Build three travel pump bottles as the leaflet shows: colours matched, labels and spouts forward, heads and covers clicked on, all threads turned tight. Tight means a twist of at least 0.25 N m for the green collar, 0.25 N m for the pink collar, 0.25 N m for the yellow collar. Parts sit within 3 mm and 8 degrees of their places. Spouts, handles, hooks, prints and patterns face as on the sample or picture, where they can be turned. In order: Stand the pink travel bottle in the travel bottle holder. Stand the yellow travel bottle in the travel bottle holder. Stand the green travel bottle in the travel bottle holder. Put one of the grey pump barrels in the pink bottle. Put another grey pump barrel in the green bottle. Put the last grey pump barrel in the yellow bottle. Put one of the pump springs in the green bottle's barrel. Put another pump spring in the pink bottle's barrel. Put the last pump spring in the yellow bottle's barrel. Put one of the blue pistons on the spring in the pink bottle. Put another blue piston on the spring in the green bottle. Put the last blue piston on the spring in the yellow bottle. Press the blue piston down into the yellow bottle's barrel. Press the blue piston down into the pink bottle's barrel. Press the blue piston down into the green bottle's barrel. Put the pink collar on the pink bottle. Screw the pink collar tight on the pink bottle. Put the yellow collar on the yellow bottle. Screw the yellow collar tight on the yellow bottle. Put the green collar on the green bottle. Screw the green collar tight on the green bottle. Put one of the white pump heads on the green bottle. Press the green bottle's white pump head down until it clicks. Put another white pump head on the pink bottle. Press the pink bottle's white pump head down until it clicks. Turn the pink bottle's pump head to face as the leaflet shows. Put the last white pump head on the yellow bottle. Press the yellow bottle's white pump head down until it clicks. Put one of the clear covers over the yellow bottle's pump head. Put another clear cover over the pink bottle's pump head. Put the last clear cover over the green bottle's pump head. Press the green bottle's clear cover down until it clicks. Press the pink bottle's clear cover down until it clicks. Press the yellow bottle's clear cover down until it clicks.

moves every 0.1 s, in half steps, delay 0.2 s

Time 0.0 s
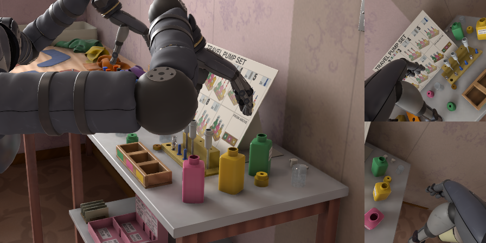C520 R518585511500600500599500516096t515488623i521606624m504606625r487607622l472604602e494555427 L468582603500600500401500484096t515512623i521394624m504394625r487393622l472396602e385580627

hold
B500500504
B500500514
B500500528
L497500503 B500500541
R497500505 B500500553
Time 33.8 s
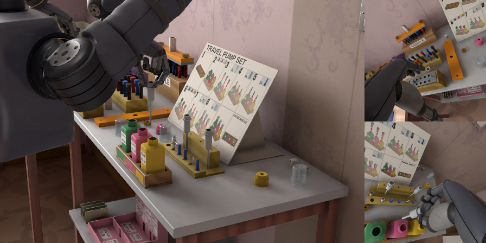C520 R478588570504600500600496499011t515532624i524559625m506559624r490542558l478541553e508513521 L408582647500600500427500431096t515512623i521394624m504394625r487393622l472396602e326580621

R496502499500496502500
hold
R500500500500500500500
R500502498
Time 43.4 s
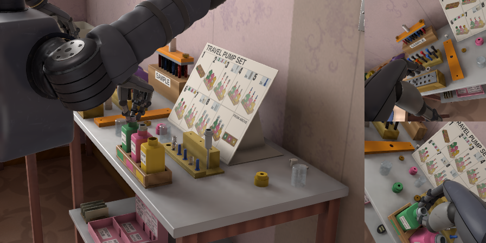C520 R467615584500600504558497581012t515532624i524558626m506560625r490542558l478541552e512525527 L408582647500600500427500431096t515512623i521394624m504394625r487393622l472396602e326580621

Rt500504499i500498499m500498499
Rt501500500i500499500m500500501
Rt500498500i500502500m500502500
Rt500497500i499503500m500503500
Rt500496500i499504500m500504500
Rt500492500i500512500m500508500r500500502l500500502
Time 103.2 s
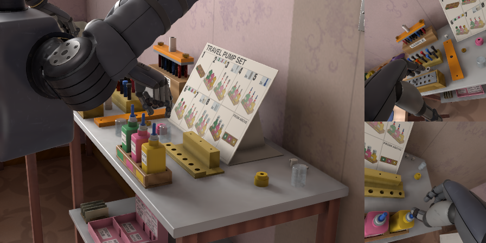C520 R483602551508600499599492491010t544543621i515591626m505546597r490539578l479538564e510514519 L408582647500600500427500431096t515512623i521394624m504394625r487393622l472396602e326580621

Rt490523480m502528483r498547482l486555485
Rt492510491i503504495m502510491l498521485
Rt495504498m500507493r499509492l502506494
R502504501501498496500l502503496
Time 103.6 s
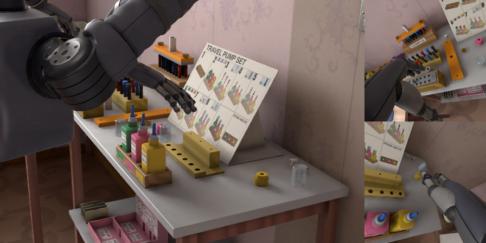C520 R483602551508600499599492491029t561600576i526641599m504646609r483636606l459616592e510514519 L408582647500600500427500431096t515512623i521394624m504394625r487393622l472396602e326580621

R510512506501492487500i500501500r500504495l501502498
R519528512502484477500r500502497
R527546516503476464500
R532560519502472458500r500502497e458546581
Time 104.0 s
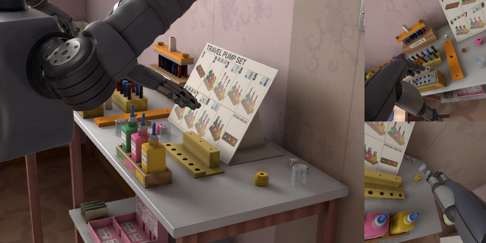C520 R484603552512599500599488494029t556604574i527644596m504653602r482645598l460622585e509514521 L408582647500600500427500431096t515512623i521394624m504394625r487393622l472396602e326580621

R532570519502474458500e473582583
R524568515502480468500e493596564
R514556507501488481500e507586537
R506544500500494492500r500503497e515572517
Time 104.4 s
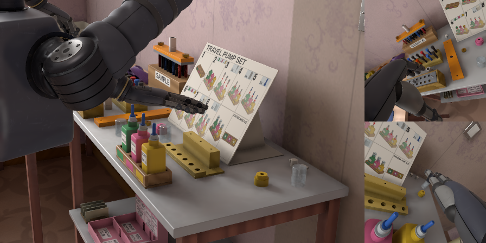C520 R491615556539592506591461512029t556604574i527644597m504653602r483643600l460623585e502524536 L408582647500600500427500431096t515512623i521394624m504394625r487393622l472396602e326580621

R502538500e520564505
R500534498r500503496e522558499
R500526498e516544498
R501520498r500500499e512532497
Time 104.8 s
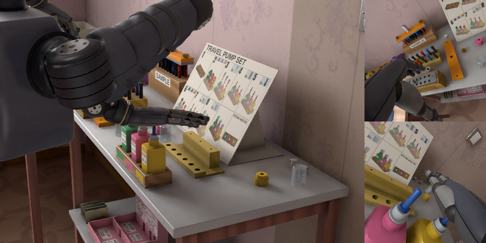C520 R494625557546588509587453517029t556604574i527644597m504653602r483645598l460623585e505540542 L408582647500600500427500431096t515512623i521394624m504394625r487393622l472396602e326580620

R503520495r500499501e508528498
R503524495e504526501
R505526497e499526504
R505526497
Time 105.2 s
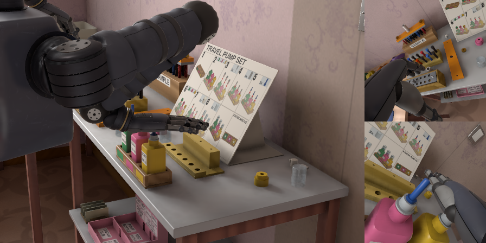C520 R493628557546589508587453517029t556604574i527644597m504653602r483645597l460623585e508547540 L408582647500600500427500431096t515512623i521394624m504394625r487393622l472396602e326580620

R505526497
hold
hold
R506512499
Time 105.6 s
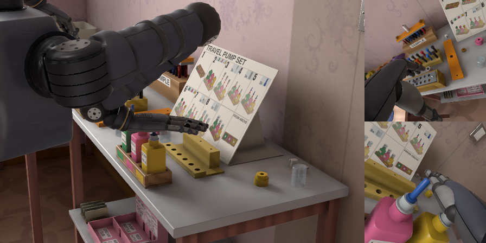C520 R493628557544589508588455517029t556604574i527644597m504653602r483645598l460623585e509547539 L407582647500600500427500431096t515512623i521394624m504394625r487393622l472396602e326581620

R506496499
R504482501
R500470502
R495460512e488466501
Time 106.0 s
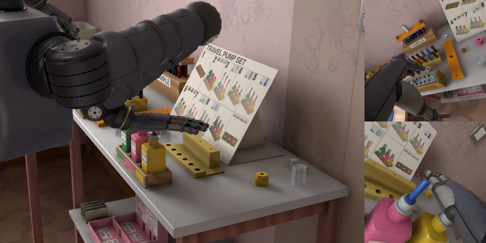C520 R493627557544589508588455517029t556604574i527644597m504653602r483645598l460623585e509546539 L408582647500600500427500431096t515512623i521394624m504394625r487393622l472396602e326581621

R488460526
R474474554
R468494576e466510529
R471514567e474528527
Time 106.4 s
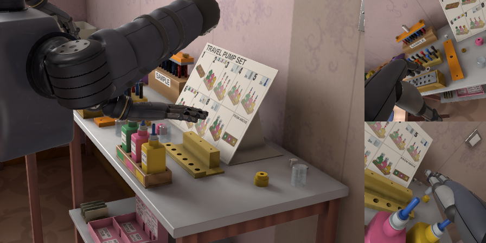C520 R492620559546588509587453517029t556604574i527644597m504653602r483645598l460623585e508540539 L408582647500600500427500431096t515512623i521394624m504394625r487393622l472396602e326580621

R480528544e479536524
R491534521e489536515
R499536504e494532510
R500532498e501530504
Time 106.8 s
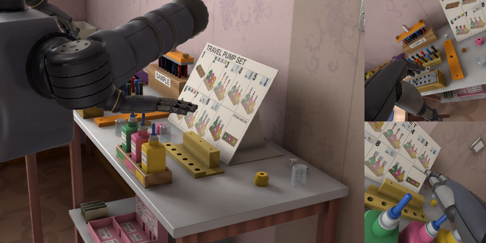C520 R486622573546588508587453517029t556604574i527644597m504653602r483645598l460623585e502545545 L408582647500600500427500431096t515512623i521394624m504394625r487393622l472396602e326580621

R500522498
R499522496
R501522496
R503526495
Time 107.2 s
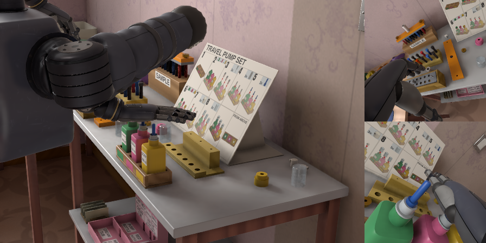C520 R486628574546588508587453517029t556604574i527644597m504653602r483645598l460623585e502550546 L408582647500600500427500431096t515512623i521394624m504394625r487393622l472396602e326580621

R505528497
R505528497
hold
hold
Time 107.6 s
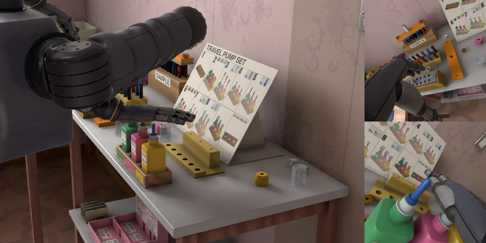C520 R485628573544589508588455517029t556604574i527644597m504653602r483645598l460623585e502550546 L407582647500600500427500431096t515512623i521394624m504394625r487393622l472396602e326580621

R506512499
R504498501
R504482501
R502470501
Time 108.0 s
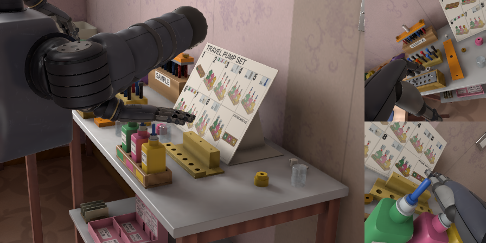C520 R485628573543590508588456517029t556604574i527644597m504653602r483645598l460623585e502550545 L408582647500600500427500431096t515512623i521394624m504394625r487393622l472396602e326581621

R495462505501494496500
R488462517501486498500
R477470539500470502500e508488492
R466480560499456502500e516510492
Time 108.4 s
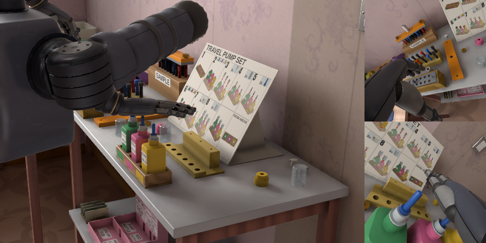C520 R485623574546589509587454518029t556604574i527644597m504653602r483645598l460623585e502546545 L408582647500600500427500431096t515512623i521394624m504394625r487393622l472396602e326580621

R462494569500448500500e517522494
R461508567502448500500e515528494
R470520551502460500500e512534497
R480526534504474499500e514542497
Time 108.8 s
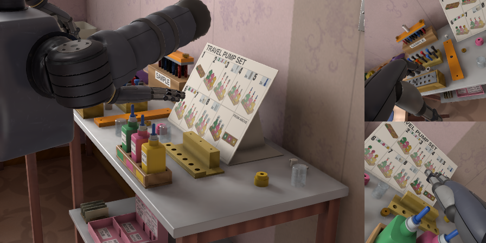C520 R479618586541589521578454543029t556604574i527644597m504653602r483645598l460623585e504546544 L408582647500600500427500431096t515512623i521394624m504394625r487393622l472396602e326580621

R490530517e512550497
R497532505502496500500e511554495
R500524500e511542495
R501518498e508534492 Le502500501
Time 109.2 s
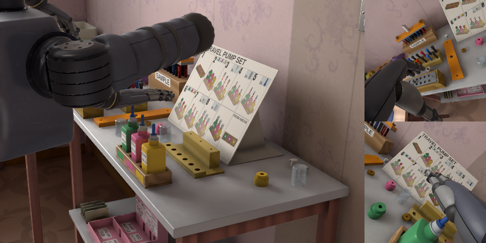C520 R473623594536588530567453558029t556604574i527644597m504653602r483645598l460623585e506555543 L408582647500600500427500431096t515512623i521394624m504394625r487393622l472396602e326580620

R501510498e510526491
Re510524491
R501510498
R501512498e505522495
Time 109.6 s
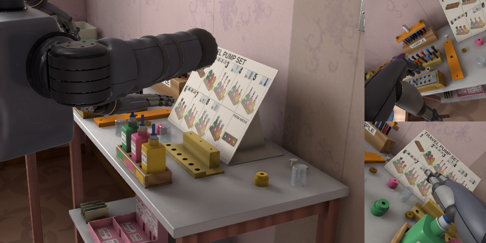C520 R473626594536588531567453558029t556604574i527644597m504653602r483645598l460623585e508562542 L408582647500600500427500431096t515512623i521394624m504394625r487393622l472396602e326580621

R501516498e508528492
R503522497e506530492
R506524499e504528493
R504526499e502530493
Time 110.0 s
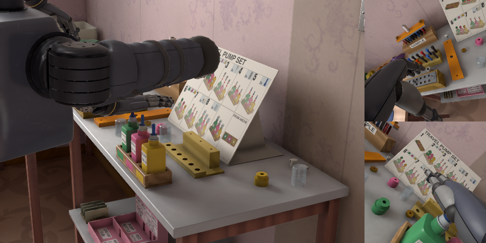C520 R473627594536588530567453558029t556604574i527644597m504653602r483645598l460623585e509566540 L408582647500600500427500431096t515512623i521394624m504394625r487393622l472396602e326581621

R504524499502500500500
R505528497
hold
hold
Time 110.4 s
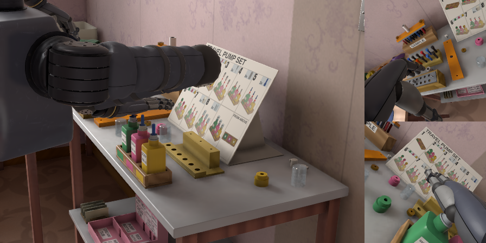C520 R473628594535589530567454558029t556604574i527644597m504653602r483645598l460623585e510570539 L408582647500600500427500431096t515512623i521394624m504394625r487393622l472396602e326581621

hold
R506510500
R504494501
R505480503e499480504
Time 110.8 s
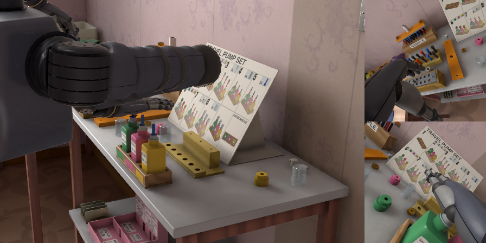C520 R473629594535589529567455559029t556604574i527644597m504653602r483645598l460623585e510570539 L408582647500600500427500431096t515512623i521394624m504394625r487393622l472396602e326581621

R500468502e498466507
R498460500502498500500e499458504
R501454504499498502500e504452499
R506442517493498506500e510440491
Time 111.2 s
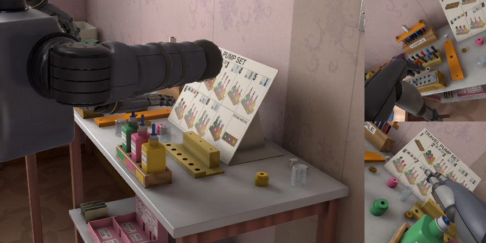C520 R474625594535589530567454558029t556604574i527644597m504653602r483645598l460623585e510566539 L408582647500600500427500431096t515512623i521394624m504394625r487393622l472396602e326581621

R511430528488494509500e516434482
R514426538483492515500
R515428544480490517500
R516438546480488519500
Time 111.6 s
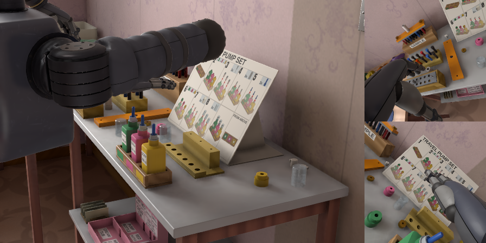C520 R474613597531591526567459562029t556604574i527644597m504653602r483645598l460623585e512554538 L408582647500600500427500431096t515512623i521394624m504394625r487393622l472396602e326581621

R516448546482488519500
R513462536485492516500
R509476527490494511500
R503490514495496505500
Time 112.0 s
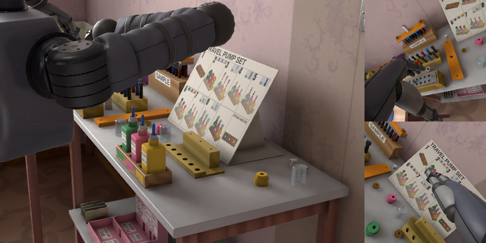C520 R477600607517598514566479572029t556604574i527644597m504653602r483645598l460623585e516545532 L408582647500600500427500431096t515512623i521394624m504394625r487393622l472396602e326581621

hold
hold
hold
Rt503498501i500498502
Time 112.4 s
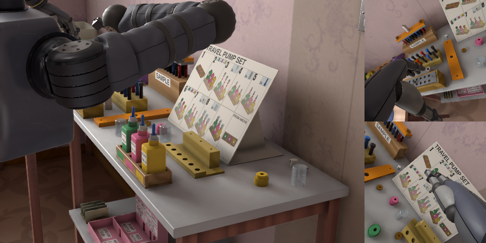C520 R478596610511599509565486575029t556604574i527644597m504653602r483645598l460623585e516544532 L408582647500600500427500431096t515512623i521394624m504394625r487393622l472396602e326581621

Rt517484509i499490510m501493506r500491508l500498502
Rt522457527i498478520m502480516r502455523l502482513
Rt503430542i498470522m502464520r505412506l511440515
Rt462413541i498478514m501464515r507411461l517422484
Rt440426523i499484508m501475507r505448451l513443461
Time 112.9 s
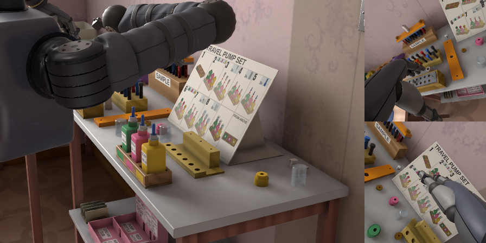C520 R478596610511599509565485575036t573587585i526633608m505644610r483628611l461617591e516544532 L408582647500600500427500431096t515512623i521394624m504394625r487393622l472396602e326581621

Rr502487468l511480465
Rt477480497l505498486
Rt492493498m500499500r500500494l501500494
R502506510499498502500t497509500i500492501m500491500
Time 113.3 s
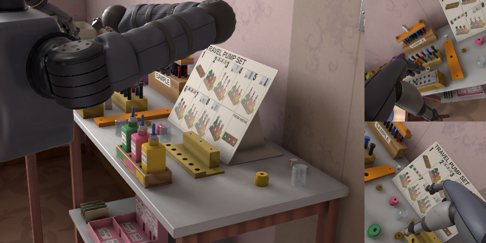C520 R478596610511599509565486575096t523495625i524607624m507607625r490540572l478539566e516544532 L408582647500600500427500431096t515512623i521394624m504394625r487393622l472396602e326581621

R509520527497494503500i500488501m500488500
R513540544493490506500t499513500i500487500m500488500
R517562560491486506500t499512500i500488500m500488500
R519576567492484508500t500514500i500488500m500488500
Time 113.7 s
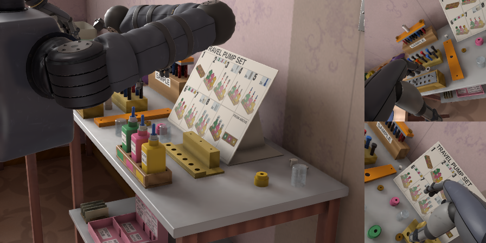C520 R479598612510599508563487576085t516498624i524598625m507599625r490540567l478539560e516545533 L408582647500600500427500431096t515512623i521394624m504394625r487393622l472396602e326581621

R519584565494484508500t500513500i500487500m500488500
R517588558496486507500t500506500i500495500m500489500
R514592548495488505500t500503500i500495500m500495500e480566517
R511586534497490505500t500499500i500499500m500500499e481578513
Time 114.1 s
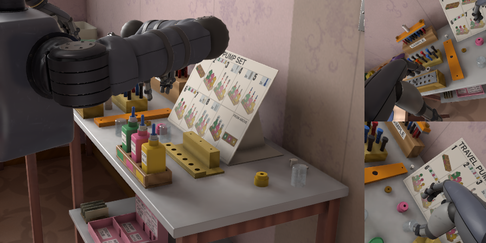C520 R482614626504600502555496583054t515513624i524581625m507583625r490540566l478539560e513555537 L408582647500600500427500431096t515512623i521394624m504394625r487393622l472396602e326581621

R505572519t500505500i500496500m500499500r500500498l501500499e486572503
R502548508t500501500i500499500m500499500r500500499l501500500e492548500
Rt500506500i500497500m500496500r500500499l500500499e498522499
R502502500t500499500i500499500m500499500r500500501l500500501
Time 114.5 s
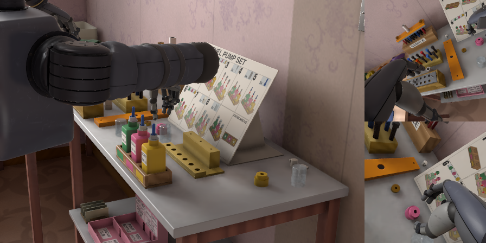C520 R484631634500600499549501587047t515516624i524577625m507579625r490540566l479539560e508570540 L408582647500600500427500431096t515512623i521394624m504394625r487393622l472396602e326581621

Rt500499500i500501500
Ri500501500
R500506500500498500500
R498518500e496520499
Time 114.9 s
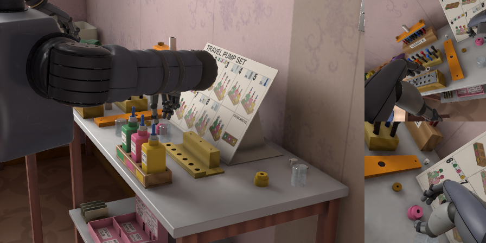C520 R484634634500600500549500587043t515518624i524576625m506576625r490540566l479539560e508573540 L408582647500600500427500431096t515512623i521394624m504394625r487393622l472396602e326581621

R498526500l500500499e493530498
R500528502e491532498
R502528500e494524500
R500526500e494520500
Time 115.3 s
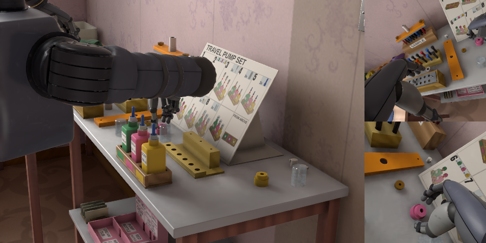C520 R484638634500600500548500588044t515517624i524576625m507576625r490540566l478539560e507576540 L408582647500600500427500431096t515512623i521394624m504394625r487393622l472396602e326581621

R500518500
hold
hold
R500500500
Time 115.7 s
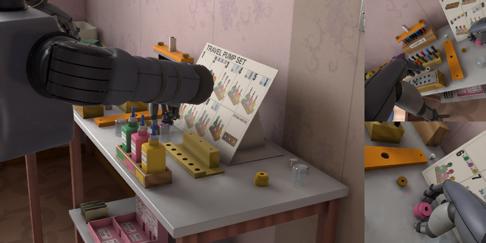C520 R484643634500600500548500588044t515517624i524576625m507576625r490540566l478539559e506580540 L408582647500600500427500431096t515512623i521394624m504394625r487393622l472396602e326581621

hold
Rt500505500i500495500m500495500
hold
Rt500505500i500495500m500495500
Rt500504500i500495500m500495500
Rt500504500i500495500m500495500
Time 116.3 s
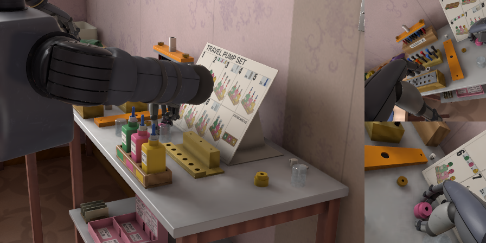C520 R484643634500600500548500588035t515522624i524572625m506572625r490540566l478539559e506581540 L408582647500600500427500431096t515512623i521394624m504394625r487393622l472396602e326581621

Rt500499500i500495500m500498500
Rt500505499i500498499r500500499
Rt501514497i499496499m500495498r500500497l501500498
Rt502522494i499492498m499492497
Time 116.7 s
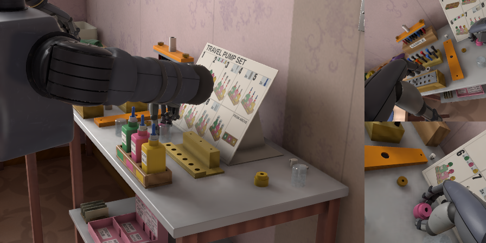C520 R484643634500600500548500588031t515522625i524567626m506569625r490540566l478539559e506581540 L408582647500600500427500431096t515512623i521394624m504394625r487393622l472396602e326581621

Rt502522494i498490497m499490496r500500497l501501497
R500490498t502521494i498488497m500489496r500500497
R500476498m500489496r500500497l501500498
R499454490500496500500r500500497l500500498
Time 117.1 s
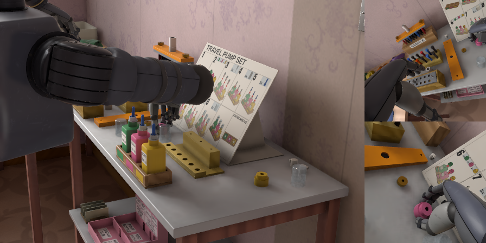C520 R484643634500600500548500588028t515525624i524568625m506568625r490540563l479540556e506581540 L408582647500600500427500431096t515512623i521394624m504394625r487393622l472396602e326581621

R498432474500492500500i499489497r500500497l500500498
R495420456500488500500
R493422440498482500500r500501498l500501498
R490426428498478500500
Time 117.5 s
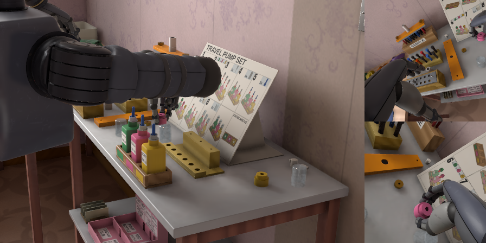C520 R484631630500600500545500589027t515525624i524567625m506568625r490540559l479540554e510576538 L408582647500600500427500431096t515512623i521394624m504394625r487393622l472396602e326581621

R490432420500476500500
R489438414500474500500r500501498l500501499
R488442412498474500500
R488448410498474500500e539478434
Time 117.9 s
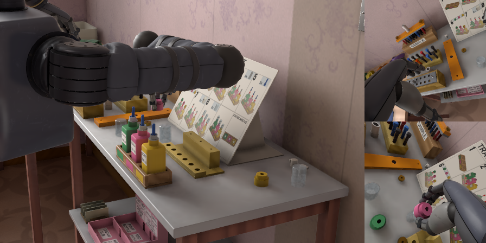C520 R482616615501600501530499595027t515525624i524567625m506568625r490541558l478541552e521567527 L408582647500600500427500431096t515512623i521394624m504394625r487393622l472396602e326581621

R487450408498472500500r499502499l500500499
R487452406498470500500
R487454406499472502500
R488458404499472502500
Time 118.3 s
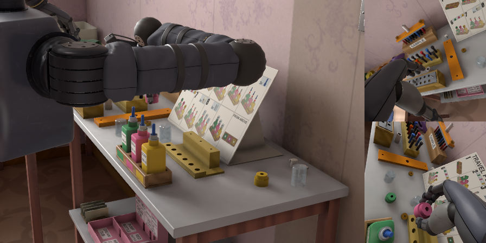C520 R479604595501600501510499599027t515525624i524567625m506568625r490542556l478542551e530561513 L408582647500600500427500431096t515512623i521394624m504394625r487393622l472396602e326581621

R488462404498470500500
R489468414498474500500
R490478435498480500500
R494490458498486500500
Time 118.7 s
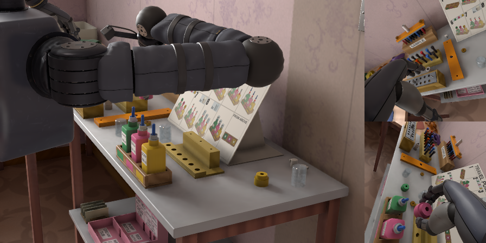C520 R476596575501600500489500599027t515525624i524567625m506568625r490543556l478542551e536557496 L408582647500600500427500431096t515512623i521394624m504394625r487393622l472396602e326581621

R498496482
hold
hold
hold
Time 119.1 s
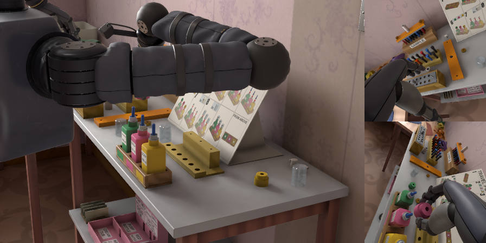C520 R475594567500600500481500598027t515525624i524567625m506568625r490543556l478542551e537556487 L408582647500600500427500431096t515512623i521394624m504394625r487393622l472396602e326581621

R500518500
R500536500
R500546500500500502500
R499546502
